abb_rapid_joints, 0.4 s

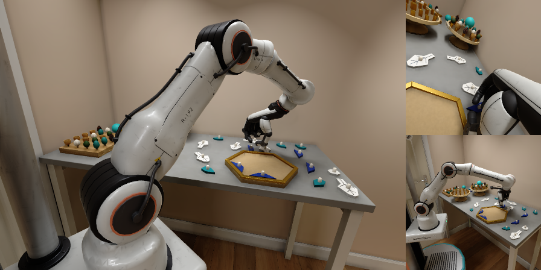R joints 5 36 74 17 86 -122, 697 88 55, -3 5 -100, 21 98 5, 7, tips 24 46 155, 25 88 157, 9 61 105, -14 57 93, -31 55 84. Torso joints 360. Base. Camera -46 -300 361, 68 66 -32, 70 -71 3
MoveAbsJ [5.4,35.9,74.0,17.1,85.8,-121.8], vmax, fine, tool0;
g_MoveTo 7.4;
Set_thumb [24.1,45.7,155.0];
Set_index [25.0,87.6,156.8];
Set_middle [8.5,61.1,105.0];
Set_ring [-13.7,56.9,93.3];
Set_little [-30.6,55.1,84.4];
Set_torso [359.6];
Set_base [0.0,0.0,0.0];

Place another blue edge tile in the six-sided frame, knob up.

MoveAbsJ [1.9,42.6,65.8,19.7,80.7,-115.4], vmax, fine, tool0;
g_MoveTo 7.1;
Set_thumb [24.0,45.7,155.0];
Set_index [25.0,86.8,156.7];
Set_middle [8.4,61.5,104.9];
Set_ring [-13.8,57.4,92.9];
Set_little [-30.2,55.7,84.0];
Set_base [-0.2,0.0,0.0];
